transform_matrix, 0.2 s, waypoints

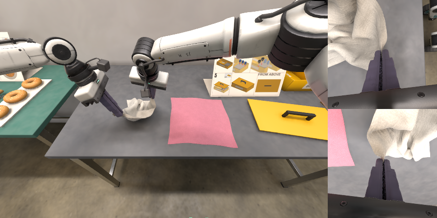R 574 56 128, 41 3 -91, 17 98 11, 2. L 465 183 129, 1 -31 -95, -100 -7 1, 2. Base. Head 0 48. Camera 148 0 502, 67 0 -74, 0 -100 0
right matrix: -0.897 0.171 0.408 0.574 0.200 0.979 0.030 0.056 -0.394 0.108 -0.913 0.128; gripper: 0.002
left matrix: 0.074 -0.997 0.012 0.465 -0.949 -0.075 -0.308 0.183 0.308 0.011 -0.951 0.129; gripper: 0.002
base: 0.000 0.000 0.000
head: 0.001 0.836

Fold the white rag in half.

right matrix: -0.874 0.327 0.361 0.546 0.348 0.938 -0.007 0.055 -0.341 0.120 -0.933 0.150; gripper: 0.000
left matrix: 0.072 -0.997 -0.006 0.449 -0.959 -0.067 -0.275 0.196 0.274 0.026 -0.961 0.151; gripper: 0.000
